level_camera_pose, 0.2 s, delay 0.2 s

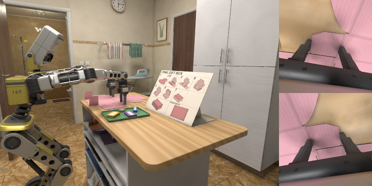R -132 305 1279, -2 100 5, 44 5 -90, 70. L -265 305 1554, 2 100 -4, 43 -5 -90, 70. Base. Camera 319, 0 18 98, 100 0 0
R467576570498600505544505410070 L434576639502600496543495410070 B500500500

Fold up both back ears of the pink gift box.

R466570572498600505544505410070 L435570637502600495543495410070
